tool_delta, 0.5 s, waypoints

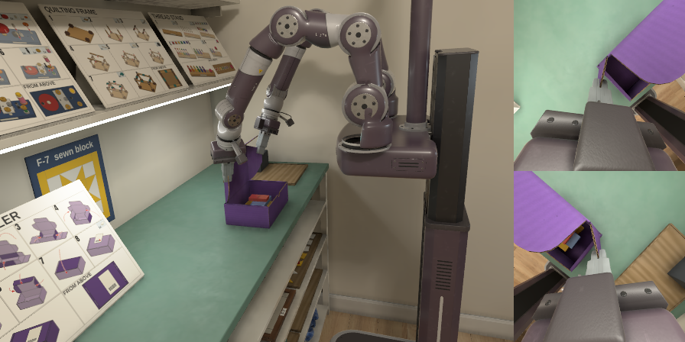R -18 378 1406, -35 92 -18, -51 -3 86, 2. L -120 378 1132, -15 92 37, 96 4 29, 2. Base. Camera 561, -2 31 95, 100 8 0

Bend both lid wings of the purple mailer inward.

R513466506469500577498 L514535507530499423498 B500500500
